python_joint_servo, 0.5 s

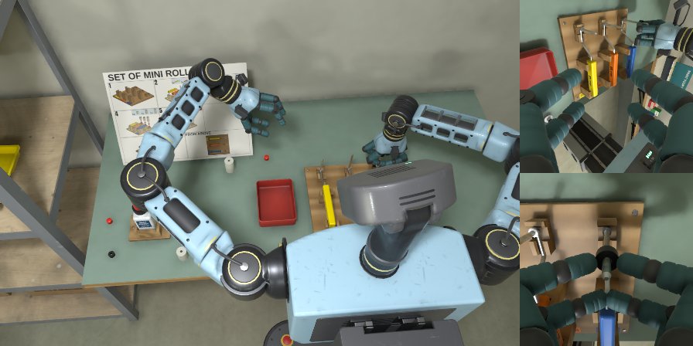R joints 89 44 -98 99 -92 81 -35, 484 -176 928, 0 1 -100, 0 -100 -1, 13, tips 19 -14 109, 19 15 108, -19 6 108, -19 -6 108. L joints 100 51 -93 81 139 -81 115, 512 148 1111, -14 -70 -70, -1 -70 71, 44, tips 19 30 131, 19 -30 131, -19 -30 131, -19 30 131. Torso joints 714. Base. Camera -213 211 1992, 54 -2 -84, -7 -100 -2
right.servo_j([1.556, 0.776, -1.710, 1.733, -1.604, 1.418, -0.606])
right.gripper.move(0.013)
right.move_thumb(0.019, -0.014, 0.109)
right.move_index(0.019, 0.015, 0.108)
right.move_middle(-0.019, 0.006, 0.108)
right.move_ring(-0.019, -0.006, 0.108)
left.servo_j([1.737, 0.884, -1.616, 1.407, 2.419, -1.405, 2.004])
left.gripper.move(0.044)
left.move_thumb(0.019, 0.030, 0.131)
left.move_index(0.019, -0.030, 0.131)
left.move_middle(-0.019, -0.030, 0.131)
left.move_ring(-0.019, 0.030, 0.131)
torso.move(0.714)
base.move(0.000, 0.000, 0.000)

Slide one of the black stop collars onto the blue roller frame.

right.servo_j([1.486, 0.761, -1.742, 1.706, -1.664, 1.343, -0.606])
right.gripper.move(0.000)
right.move_thumb(0.019, -0.012, 0.108)
right.move_index(0.019, 0.012, 0.107)
right.move_middle(-0.019, 0.003, 0.106)
right.move_ring(-0.019, -0.004, 0.107)
left.servo_j([1.737, 0.884, -1.616, 1.408, 2.419, -1.405, 2.004])
left.move_thumb(0.019, 0.030, 0.132)
